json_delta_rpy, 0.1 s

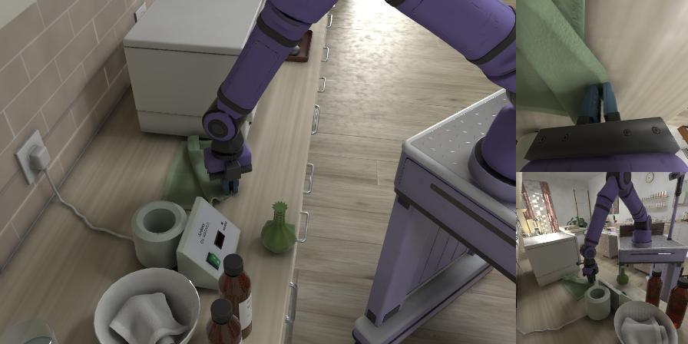R 700 -459 16, 0 0 -100, -96 29 0, 9. Camera 1108 229 772, -43 -61 -67, -81 58 0

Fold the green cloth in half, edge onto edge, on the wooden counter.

{"arm": {"position": {"x": -0.1, "y": 0.8, "z": 0.4}, "grip": 0.04}}
